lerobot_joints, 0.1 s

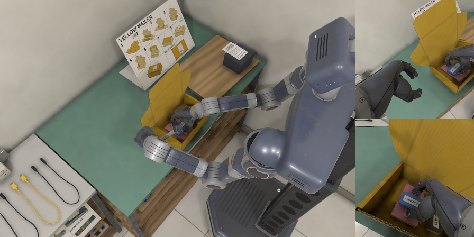R joints -5 25 -48 85 -6 -72 59, 478 77 813, 0 19 -98, 100 0 0, 50, tips 15 14 124, 24 78 125, 6 80 125, -10 40 61, -21 39 56. L joints 14 28 16 107 29 -107 -26, 473 268 962, 0 -21 -98, -96 26 -6, 36, tips 15 -21 124, 23 -72 125, 6 -72 125, -10 -40 66, -22 -40 59. Torso joints 591. Base. Camera 58 666 2039, 31 -43 -85, -81 -59 0
{"right_j1.pos": -4.6, "right_j2.pos": 25.4, "right_j3.pos": -48.1, "right_j4.pos": 84.9, "right_j5.pos": -5.5, "right_j6.pos": -72.0, "right_j7.pos": 58.9, "right_grip.pos": 52, "right_thumb_x.pos": 14.6, "right_thumb_y.pos": 14.1, "right_thumb_z.pos": 124.5, "right_index_x.pos": 23.6, "right_index_y.pos": 78.4, "right_index_z.pos": 125.4, "right_middle_x.pos": 6.5, "right_middle_y.pos": 80.1, "right_middle_z.pos": 124.9, "right_ring_x.pos": -10.0, "right_ring_y.pos": 40.4, "right_ring_z.pos": 61.4, "right_little_x.pos": -21.3, "right_little_y.pos": 39.1, "right_little_z.pos": 55.6, "left_j1.pos": 14.1, "left_j2.pos": 27.5, "left_j3.pos": 15.9, "left_j4.pos": 107.1, "left_j5.pos": 29.2, "left_j6.pos": -107.4, "left_j7.pos": -25.8, "left_grip.pos": 37, "left_thumb_x.pos": 14.7, "left_thumb_y.pos": -21.4, "left_thumb_z.pos": 124.3, "left_index_x.pos": 23.4, "left_index_y.pos": -71.9, "left_index_z.pos": 125.0, "left_middle_x.pos": 6.4, "left_middle_y.pos": -72.2, "left_middle_z.pos": 124.9, "left_ring_x.pos": -9.8, "left_ring_y.pos": -40.2, "left_ring_z.pos": 66.2, "left_little_x.pos": -21.7, "left_little_y.pos": -39.6, "left_little_z.pos": 59.2, "t1.pos": 590.9, "forward.pos": 0.0, "left.pos": 0.0, "turn_left.pos": 0.0}

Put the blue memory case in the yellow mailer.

{"right_j1.pos": -4.6, "right_j2.pos": 25.4, "right_j3.pos": -48.1, "right_j4.pos": 84.9, "right_j5.pos": -5.5, "right_j6.pos": -72.0, "right_j7.pos": 58.9, "right_grip.pos": 52, "right_thumb_x.pos": 14.6, "right_thumb_y.pos": 15.1, "right_thumb_z.pos": 124.5, "right_index_x.pos": 23.7, "right_index_y.pos": 78.4, "right_index_z.pos": 125.4, "right_middle_x.pos": 6.5, "right_middle_y.pos": 82.0, "right_middle_z.pos": 125.9, "right_ring_x.pos": -9.9, "right_ring_y.pos": 40.2, "right_ring_z.pos": 64.9, "right_little_x.pos": -21.3, "right_little_y.pos": 39.1, "right_little_z.pos": 57.6, "left_j1.pos": 14.1, "left_j2.pos": 27.5, "left_j3.pos": 15.9, "left_j4.pos": 107.1, "left_j5.pos": 29.1, "left_j6.pos": -107.4, "left_j7.pos": -25.8, "left_grip.pos": 37, "left_thumb_x.pos": 15.0, "left_thumb_y.pos": -22.3, "left_thumb_z.pos": 124.5, "left_index_x.pos": 23.4, "left_index_y.pos": -71.3, "left_index_z.pos": 125.0, "left_middle_x.pos": 6.3, "left_middle_y.pos": -71.6, "left_middle_z.pos": 124.9, "left_ring_x.pos": -9.8, "left_ring_y.pos": -40.2, "left_ring_z.pos": 66.3, "left_little_x.pos": -21.6, "left_little_y.pos": -39.6, "left_little_z.pos": 59.3, "t1.pos": 590.9, "forward.pos": -0.2, "left.pos": 0.3, "turn_left.pos": 0.0}
